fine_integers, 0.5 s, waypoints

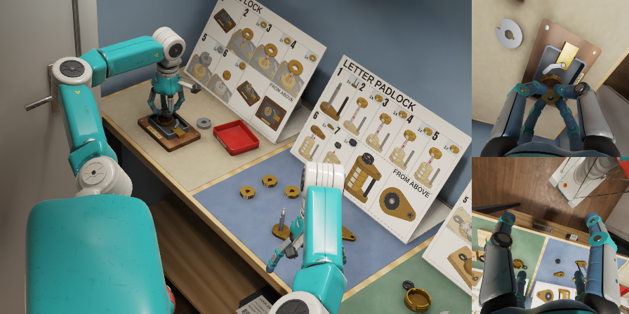R 419 -21 1090, 0 0 -100, 0 100 0, 126, tips 0 -73 123, 72 0 123, 0 72 123, -72 0 123. L 257 725 914, -1 1 -100, 12 -99 -1, 20, tips 0 15 121, 14 0 121, 0 -18 122, -19 0 122. Base. Camera -7 -976 2215, 20 74 -65, 98 -21 7
41924,-2145,108984,-4,-31397,-1,12610,0,-7256,12322,7236,0,12328,0,7238,12328,-7237,0,12328,25711,72510,91355,-31297,-1813,113,1974,0,1498,12084,1448,0,12078,0,-1817,12189,-1902,0,12212,0,0,0

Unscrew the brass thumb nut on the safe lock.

41840,-2122,109039,-2,-31409,-2,12610,0,-7253,12323,7235,0,12329,0,7235,12329,-7235,0,12329,25533,72682,91421,-24721,-19241,84,492,0,-1602,9584,-2429,0,8220,-100,2585,7889,2504,0,7809,-32,0,0
